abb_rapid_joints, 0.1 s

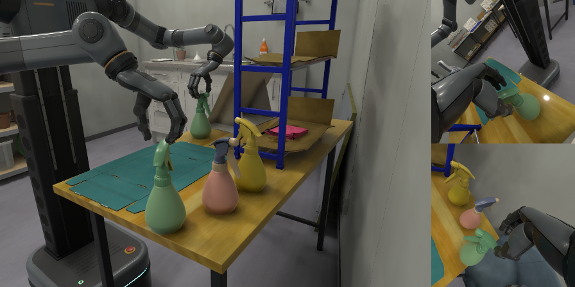R joints 45 39 -44 87 44 -60 17, 695 -134 224, 5 -5 -100, 88 47 3, 39, tips 17 19 123, 26 75 125, 6 75 125, -15 75 121. L joints -17 65 12 112 104 -97 -93, 344 410 188, 0 0 -100, 28 96 0, 46, tips 17 -15 123, 26 -77 124, 6 -78 125, -15 -79 121. Torso joints 729. Base. Camera 1148 -535 413, -58 75 -34, 79 61 -1
T_ROB_R: MoveAbsJ [44.9,39.0,-43.5,87.2,43.9,-59.7,17.0], vmax, fine, tool0;
T_ROB_R: g_MoveTo 39.0;
T_ROB_R: Set_thumb [16.6,19.1,123.2];
T_ROB_R: Set_index [26.1,74.6,124.6];
T_ROB_R: Set_middle [5.6,74.6,124.8];
T_ROB_R: Set_ring [-15.1,75.0,121.3];
T_ROB_L: MoveAbsJ [-16.6,65.0,12.4,111.5,103.9,-97.5,-92.6], vmax, fine, tool0;
T_ROB_L: g_MoveTo 46.2;
T_ROB_L: Set_thumb [17.0,-15.0,123.3];
T_ROB_L: Set_index [26.3,-77.0,124.3];
T_ROB_L: Set_middle [5.6,-78.4,124.7];
T_ROB_L: Set_ring [-15.5,-79.0,121.1];
Set_torso [729.0];
Set_base [0.0,0.0,0.0];

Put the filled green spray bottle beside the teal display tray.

T_ROB_R: MoveAbsJ [44.9,39.0,-43.5,87.1,44.0,-59.7,17.0], vmax, fine, tool0;
T_ROB_R: g_MoveTo 39.2;
T_ROB_R: Set_thumb [16.5,18.5,123.8];
T_ROB_R: Set_index [25.8,74.3,124.6];
T_ROB_R: Set_middle [5.6,74.6,125.0];
T_ROB_R: Set_ring [-15.4,75.0,121.3];
T_ROB_L: MoveAbsJ [-16.2,64.0,10.2,110.5,101.9,-96.1,-94.0], vmax, fine, tool0;
T_ROB_L: g_MoveTo 38.6;
T_ROB_L: Set_thumb [17.0,-19.0,123.3];
T_ROB_L: Set_index [26.5,-73.6,124.3];
T_ROB_L: Set_middle [5.6,-73.4,124.7];
T_ROB_L: Set_ring [-15.4,-74.0,121.1];
